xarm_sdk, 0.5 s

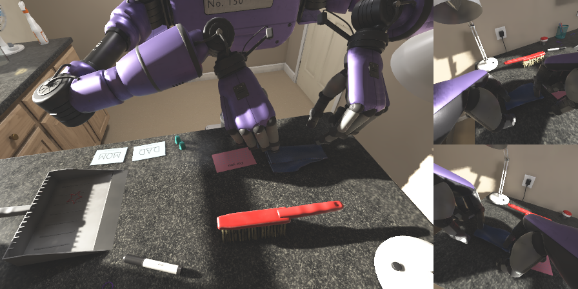R 598 7 944, -6 37 -93, 100 -2 -7, 24, tips 26 46 218, 26 118 220, 10 76 129, -17 71 116, -37 68 104. L 617 151 969, -10 -37 -92, -99 1 11, 24, tips 26 -46 218, 37 -118 220, 2 -76 129, -19 -71 116, -37 -69 105. Camera 1068 -201 1423, -71 5 -70, 14 99 -7
right.set_servo_cartesian([597.5, 6.9, 943.8, -175.8, -21.6, 87.6])
right.set_gripper_position(124)
right.move_thumb(26.3, 46.1, 217.7)
right.move_index(26.1, 117.7, 219.7)
right.move_middle(10.1, 75.8, 129.4)
right.move_ring(-17.3, 70.8, 115.7)
right.move_little(-37.2, 68.2, 104.3)
left.set_servo_cartesian([616.5, 150.8, 969.4, 173.4, -21.7, -88.2])
left.set_gripper_position(123)
left.move_thumb(26.4, -46.3, 217.5)
left.move_index(36.8, -117.8, 219.8)
left.move_middle(2.4, -75.7, 129.3)
left.move_ring(-18.8, -70.6, 116.0)
left.move_little(-37.4, -68.7, 104.5)

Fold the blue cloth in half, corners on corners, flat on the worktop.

right.set_servo_cartesian([597.5, 6.8, 943.6, -175.8, -21.6, 87.5])
right.set_gripper_position(121)
right.move_thumb(26.4, 46.1, 217.7)
right.move_index(23.1, 116.0, 219.0)
right.move_middle(11.0, 75.9, 130.5)
right.move_ring(-17.4, 71.1, 115.0)
right.move_little(-36.7, 68.2, 104.2)
left.set_gripper_position(125)
left.move_thumb(26.7, -46.6, 217.6)
left.move_index(35.8, -117.3, 219.7)
left.move_middle(2.3, -76.2, 129.7)
left.move_ring(-19.0, -70.7, 115.9)
left.move_little(-36.4, -68.8, 104.4)
